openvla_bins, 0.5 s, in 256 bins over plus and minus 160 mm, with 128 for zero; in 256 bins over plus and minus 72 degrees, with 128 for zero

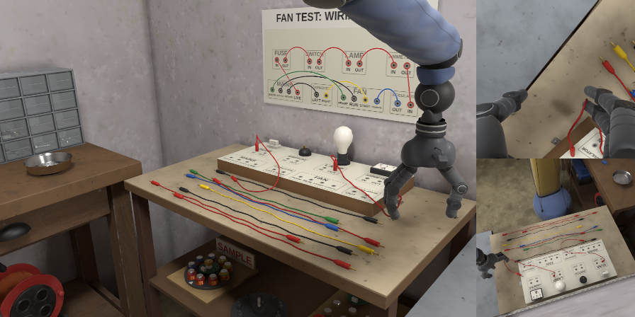R 423 117 955, 5 95 32, -99 0 14, 104, tips 0 -64 177, 15 62 178, -15 63 178. Base. Camera 496, -4 -95 -32

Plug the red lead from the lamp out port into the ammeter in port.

129 129 126 128 128 128 173 128 128 128 128 128 128 128 128 128 128 128 128
